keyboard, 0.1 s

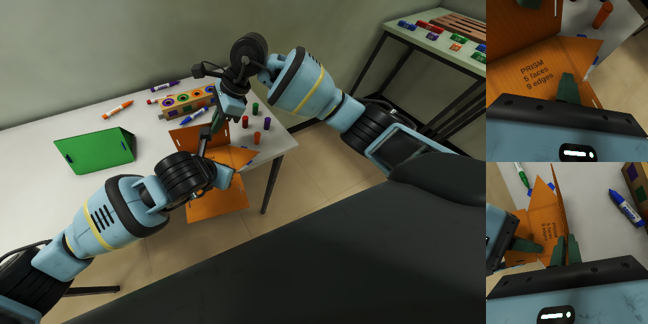R -81 379 360, -45 88 -13, -27 0 96, 7. L -54 452 271, 27 79 56, 91 -1 -42, 0. Base. Camera 469, 0 84 54, 100 0 0

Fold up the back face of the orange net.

R> x7
